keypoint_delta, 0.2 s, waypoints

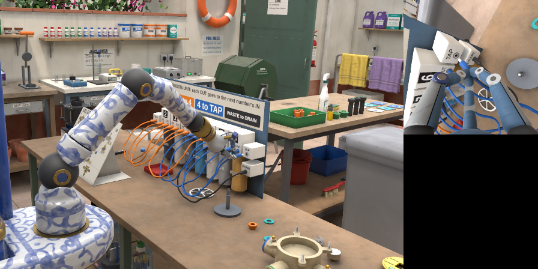R 139 526 1647, 62 64 46, -52 77 -37, 0, tips 0 -9 145, 7 1 148, -8 1 148. Base. Camera 741, 1 26 97, 100 -4 0

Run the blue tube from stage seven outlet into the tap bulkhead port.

R511502508497504498502497501t500505497i483493490m517495491 B500500500
